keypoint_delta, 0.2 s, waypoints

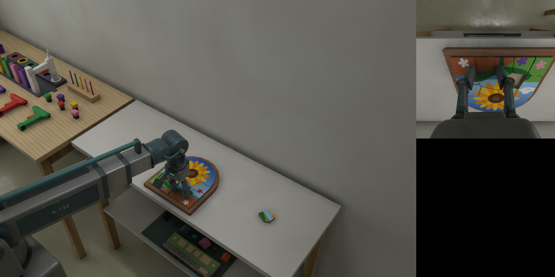R -123 1080 945, 1 100 1, -80 0 60, 45. Base. Camera 1116, -1 66 75, 100 2 0

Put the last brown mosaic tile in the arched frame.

R500500500506500496494500505
